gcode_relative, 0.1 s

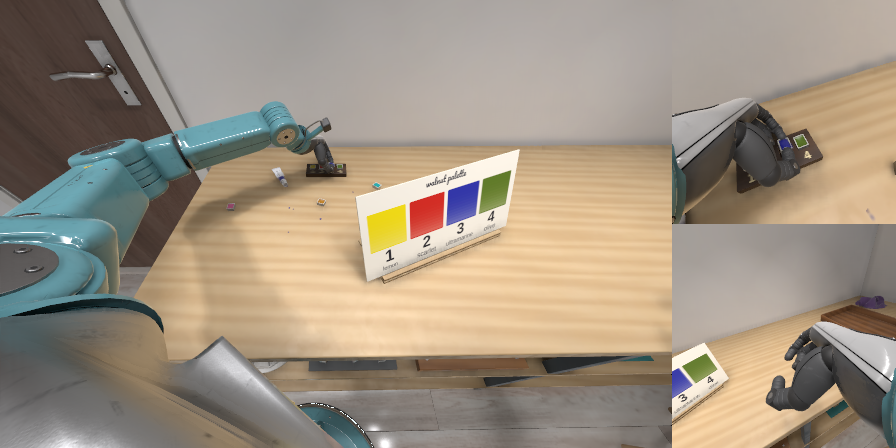R 583 -364 1046, 11 73 -68, 99 -15 0, 18, tips 16 24 107, 17 70 108, 6 44 74. L 662 365 810, 23 -46 -86, -80 -59 10, 7, tips 18 -30 107, 18 -60 108, 7 -43 68. Base. Head 34 49. Camera 205 44 1198, 54 37 -75, 56 -83 0

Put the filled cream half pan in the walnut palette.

T1 G91 G1 X0.0 Y0.0 Z0.0 A0.0 B0.0 C0.0 S18.2
T2 G91 G1 X-0.5 Y0.1 Z0.0 A-0.7 B-1.7 C0.0 S4.2
